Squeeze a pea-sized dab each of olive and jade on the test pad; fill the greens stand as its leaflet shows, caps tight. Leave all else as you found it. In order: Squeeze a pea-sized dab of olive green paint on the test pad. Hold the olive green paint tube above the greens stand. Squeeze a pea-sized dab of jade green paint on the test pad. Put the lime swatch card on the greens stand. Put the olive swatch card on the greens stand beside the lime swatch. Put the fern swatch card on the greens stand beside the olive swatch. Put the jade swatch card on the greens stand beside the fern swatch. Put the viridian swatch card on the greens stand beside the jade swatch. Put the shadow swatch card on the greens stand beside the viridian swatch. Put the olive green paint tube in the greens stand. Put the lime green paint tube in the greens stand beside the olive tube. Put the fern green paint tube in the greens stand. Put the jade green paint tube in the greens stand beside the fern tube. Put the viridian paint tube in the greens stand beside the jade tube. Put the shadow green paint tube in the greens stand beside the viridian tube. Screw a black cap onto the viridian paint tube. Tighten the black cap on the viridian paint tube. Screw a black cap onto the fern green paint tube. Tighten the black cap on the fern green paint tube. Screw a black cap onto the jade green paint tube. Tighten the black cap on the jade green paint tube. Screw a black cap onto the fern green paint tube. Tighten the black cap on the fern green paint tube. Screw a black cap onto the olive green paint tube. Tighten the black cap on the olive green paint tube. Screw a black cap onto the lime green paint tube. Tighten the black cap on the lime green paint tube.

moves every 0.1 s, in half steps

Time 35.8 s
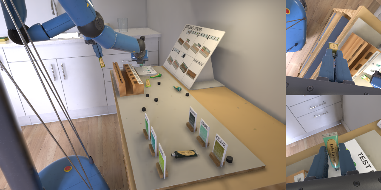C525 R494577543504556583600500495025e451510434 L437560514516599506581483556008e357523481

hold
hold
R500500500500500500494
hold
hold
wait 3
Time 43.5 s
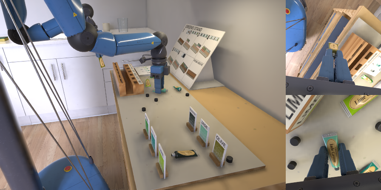C525 R516590456502600499540500592025e450518412 L437560514516599506581483556008e357523481

hold
hold
hold
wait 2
R500490500 L487498504
R500482497 L473494507
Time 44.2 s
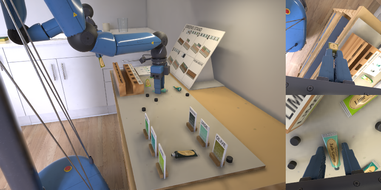C525 R516589456502600499540500592035e450518412 L436560514516599506581483556008e356523480

R497474486500502500500 L449490514
R496468470500508500486 L426488519
R495472443500514500500 L409484524
R494478419500518500500 L405484526
R493482395501522501500 L422486520
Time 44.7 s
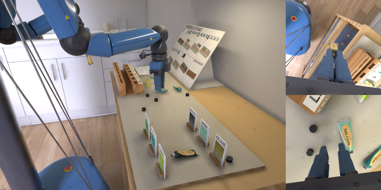C525 R516583447502600500547499588023e444521405 L419557519516598506581483556008e345520470

R493482381501526501500 L445490515
R492480377499528501500 L470494510
R492476377499528501500 L487498504
R492474377499528501500
R490474375499530501500
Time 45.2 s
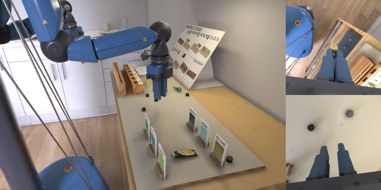C525 R513577414501600500567499574021e434523397 L408555522516599506581483556008e344519464

R490474375499530501500
R492474374499528501500
R492476374499528501500
R493476375497528500500
R493478375497528500500
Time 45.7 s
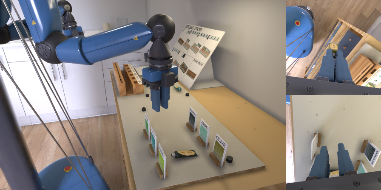C525 R510569377501600500586499551021e433523393 L408555522516599506581483556008e344519464

R493480375499530501500
R492492377499528501500
R493502381499526501500
R496510398499524501500
R497514419497518500500
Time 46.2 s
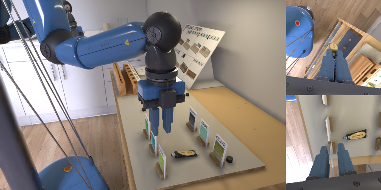C525 R508568345500600501596500527021e441521386 L408555522516599506581483556008e344519464

R498514449497512500500
R500508472500508500500
R500502489
hold
hold
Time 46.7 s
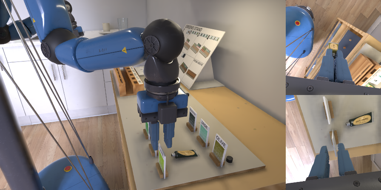C525 R508570337500600501598500521021e443521383 L408555522516599506581483556008e344519464

R501506499
R503512500
R503520500
R503528500
R500528500
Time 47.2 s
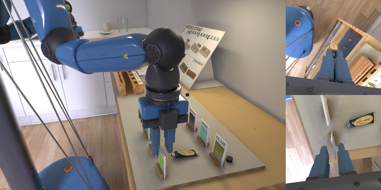C525 R508574337500600501598500521021e443521383 L408555522516599506581483556008e344519464

R500522500
R500514500
hold
hold
R500498500499500499479
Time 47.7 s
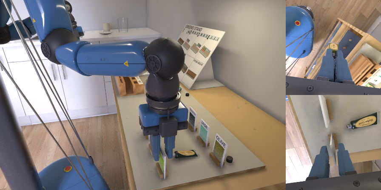C525 R508578337500600500598500521021e443521383 L408555522516599506581483556008e344519464

hold
R500500500
hold
hold
hold
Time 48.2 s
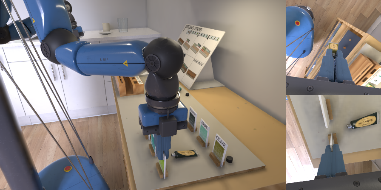C525 R508578337500600500598500521002e443521383 L408555522516599506581483556008e344519464

hold
hold
R500492500500500500507
R501486504500498500500
R508478520501486501500
R517470537501470501500
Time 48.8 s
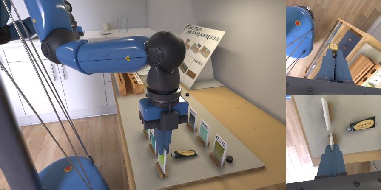C525 R509574340499600500596501528002e443521383 L408555522516599506581483556008e344519464

R530468565504448499500
R531474589506430500500
R523474609504416499500
R507476622506406497500
R483480628507402499500
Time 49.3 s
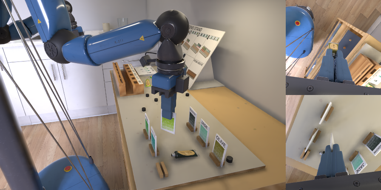C525 R514567367499600503551498586003e441522389 L409555522516599506581483556008e344519464

R463482631507402499500
R450484630509402497500
R443486631510402496500
R440488631509402494500
R436486629509402494500
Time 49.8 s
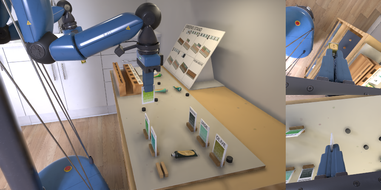C525 R502563400498600507470493595003e425523395 L408555522516599506581483556008e344519464

R432486628509402494500
R431486626509404492500
R431484624510404490500
R431484621511404492500
R435486614509408492500
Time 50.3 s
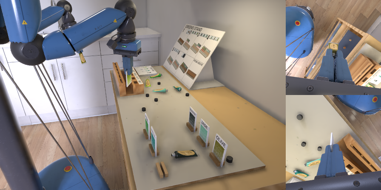C525 R481559437497599512403494525003e417523391 L408555522516599506581483556008e344519464

R444490603509416492500
R458496580507434493500
R472504558506452494500
R485506534506472497500
R494504514503490500500
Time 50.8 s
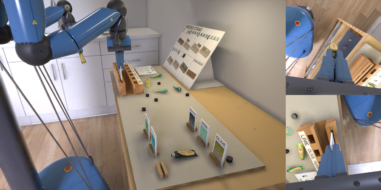C525 R473559453496599515403500478003e420523390 L408555522516599506581483556008e344519464

R500502503500498500500
R500500500
hold
hold
R500504500
R500508497
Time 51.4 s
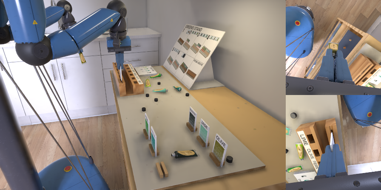C525 R473559453496599515403500477003e421523390 L408555522516599506581483556008e344519464

R500514497
R500516497
R500512497
R500506497499500499500
R499504499493500499500
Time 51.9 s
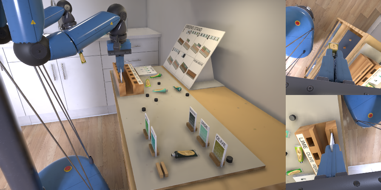C525 R473562453497599514403500477003e420523389 L408555522516599506581483556008e344519464

R499504501486500497500
R499504504482500496500
R499504507482500496500
R499508507489500497500 L500500500
R500510506494500500500
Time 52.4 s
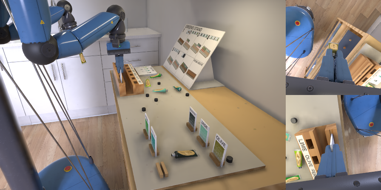C525 R472564454500600501403500477003e423523393 L408555522516599506581483556008e344519464

R500508503
R499504501
hold
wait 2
R500500500500500500516
hold
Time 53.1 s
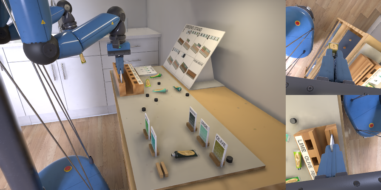C525 R472565454500600500403500477003e424523393 L408555522516599506581483556008e344519464

hold
hold
hold
R500500500
hold
hold
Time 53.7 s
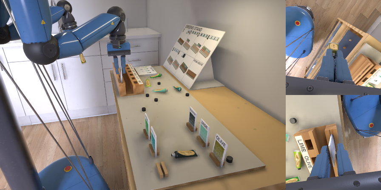C525 R472565454500600500403500477019e424523393 L408555522516599506581483556008e344519464

R500492500
R501480499501500499500
R506466492507500493500
R512456480511500489505
R523454464511500489500
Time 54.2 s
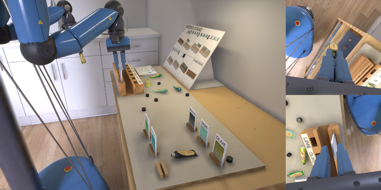C525 R474558452504600505403505478019e422523391 L408555522516599506581483556008e344519464

R536456445507500490500
R550462426501500493500
R560474410497500494500
R566490402496502496500
R568506398493502499500
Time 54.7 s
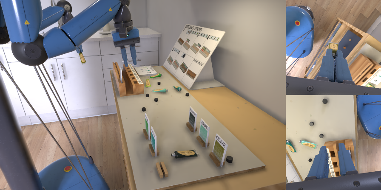C525 R487550432510599507403512478024e418523391 L408555522516599506581483556008e344519464

R568516395492500500500
R569520393491500503503
R571522395491502503500
R571524395491502503500
R571524395494500506500
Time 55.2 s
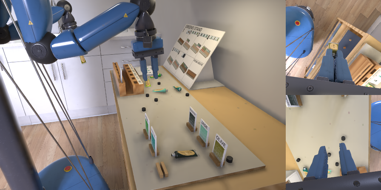C525 R506555403508600501403508478027e426523395 L408555522516599506581483556008e344519464

R572522393496500507494
R571522392497500508500
R569522393498500510500
R571522395499500507505
R572522393
